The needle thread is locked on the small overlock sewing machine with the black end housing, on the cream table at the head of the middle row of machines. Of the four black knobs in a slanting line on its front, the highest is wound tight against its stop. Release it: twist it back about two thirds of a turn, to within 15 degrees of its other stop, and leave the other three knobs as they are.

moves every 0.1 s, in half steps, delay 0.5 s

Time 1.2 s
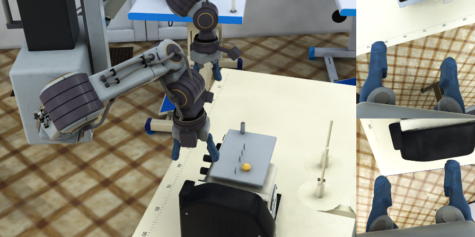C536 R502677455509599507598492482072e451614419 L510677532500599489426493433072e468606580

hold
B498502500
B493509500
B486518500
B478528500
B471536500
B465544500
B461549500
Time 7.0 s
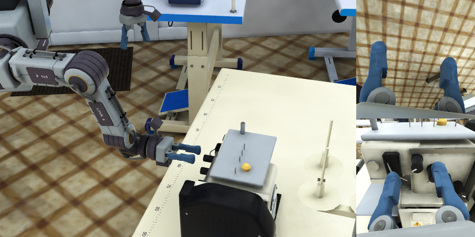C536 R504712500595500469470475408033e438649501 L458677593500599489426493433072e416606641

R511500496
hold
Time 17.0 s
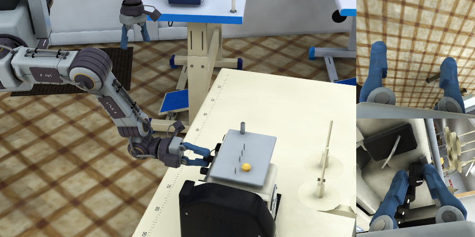C536 R510712498595500469501400502018e441649507 L458677593500599490426493433072e416606640

hold
hold
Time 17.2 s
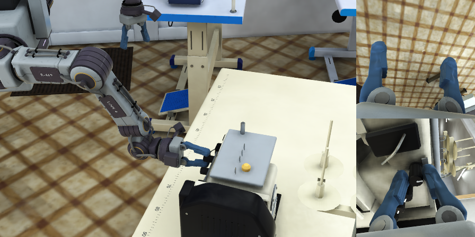C536 R510712497595500468503400508021e441649507 L458677593500599490426493433072e416606640

hold
R481500507
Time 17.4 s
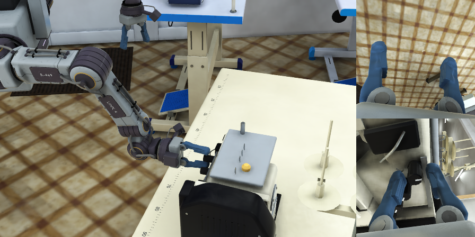C536 R510712497595500469503400508029e441649508 L458677593500599489426493433072e416606640

R458500513
R427494522
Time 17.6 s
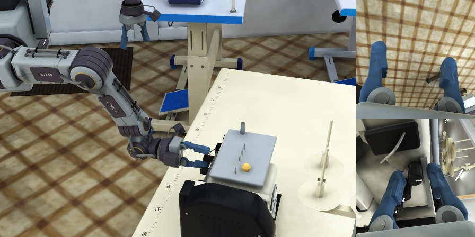C536 R510712497595500469503400508029e441649508 L458677593500599489426493433072e416606640

R407490530500500500540
R395484534500500500540
R395480534500500500540e478488451
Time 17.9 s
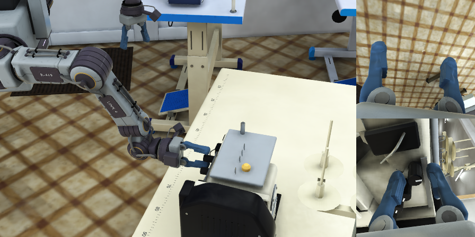C536 R510712498595500469502400508029e441649507 L458677593500599489426493433072e416606640

R410480529500500500537e479494454
R434482522e482500464
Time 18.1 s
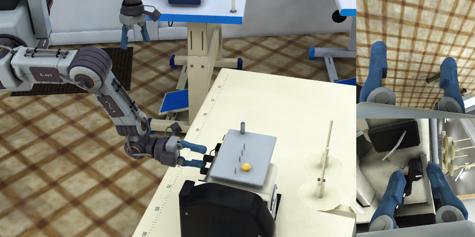C536 R505712499595500469503400508029e440647506 L458677593500599489426493433072e416606640

R461488514
R481494507
